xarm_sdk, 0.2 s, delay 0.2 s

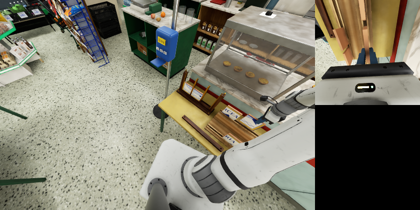R 500 -258 214, 1 -1 -100, 93 -36 1, 12. Base. Camera -14 181 812, 48 24 -84, 45 -89 0
arm.set_servo_cartesian([500.4, -258.4, 214.3, 179.4, 0.6, 69.0])
arm.set_gripper_position(89)
base.move(0.0, 0.0, 0.0)

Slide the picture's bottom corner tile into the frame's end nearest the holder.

arm.set_servo_cartesian([501.7, -252.4, 272.3, 179.4, 0.6, 69.0])
arm.set_gripper_position(0)
